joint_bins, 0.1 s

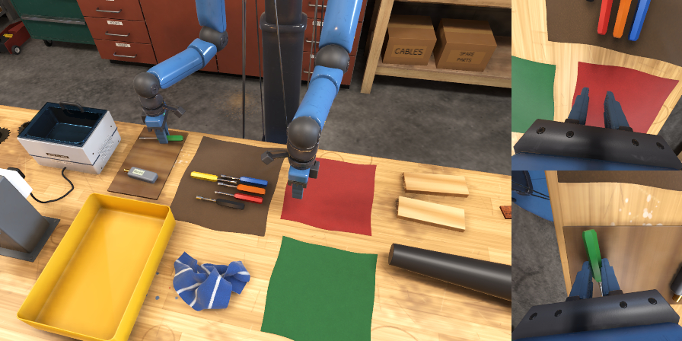R joints 25 -5 104 0 -99 58, 375 -356 904, 0 0 -100, 99 12 0, 20. L joints -10 26 75 0 -101 95, 583 123 971, 0 0 -100, -100 10 0, 30. Torso joints 817. Camera 1181 131 1799, -61 -13 -78, -16 99 -4

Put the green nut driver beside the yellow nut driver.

127 129 136 128 118 128 0 128 128 128 128 128 128 80 128
